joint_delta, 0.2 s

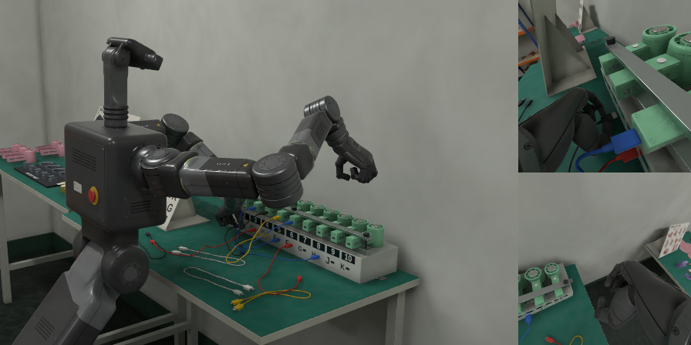R joints 112 76 -87 106 -108 90 -98, 472 -426 323, 14 26 -96, 65 -76 -11, 11, tips 18 28 107, 18 65 108, 7 44 74, -10 40 66, -21 40 60. L joints 91 14 -123 87 -116 92 -1, 522 156 25, 37 3 -93, 2 -100 -3, 4, tips 18 -32 107, 19 -59 108, 7 -45 63, -10 -43 56, -22 -42 50. Torso joints 297. Base. Camera -779 -1593 776, 60 76 -25, 78 -62 1

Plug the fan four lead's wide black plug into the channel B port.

Rt500500500i500500500m500500500r500500500l500500500 L501501500503501501502496t501497498i500505497m500500500r500500500l500500500 B500500500
